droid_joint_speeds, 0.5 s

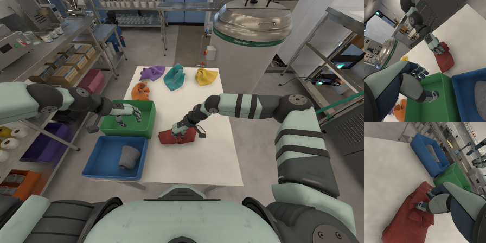R joints 95 26 72 103 38 -12 -105, 416 17 836, 0 -1 -100, -10 99 -1, 3, tips 16 32 106, 18 48 107, 4 46 105, -10 39 102. L joints 163 47 7 126 13 -24 -80, 414 220 972, 0 1 -100, -49 87 1, 46, tips 13 -10 104, 17 -69 105, 3 -68 105, -11 -69 102. Torso joints 689. Base. Head 0 56. Camera 125 1 1410, 56 0 -83, 0 -100 0

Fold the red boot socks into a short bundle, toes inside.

[-0.01, -0.06, 0.01, -0.05, -0.01, -0.03, 0.01, 0.42, -0.013, -0.131, 0.043, 0.004, 0.095, 0.022, -0.001, 0.070, 0.011, -0.001, 0.057, 0.002, 0.00, 0.00, 0.00, 0.00, 0.00, 0.00, 0.00, 0.43, 0.000, 0.000, 0.000, 0.000, 0.000, 0.000, 0.000, 0.000, 0.000, 0.000, 0.000, 0.000, 0.000, 0.000, 0.000, 0.000, 0.00, 0.00]
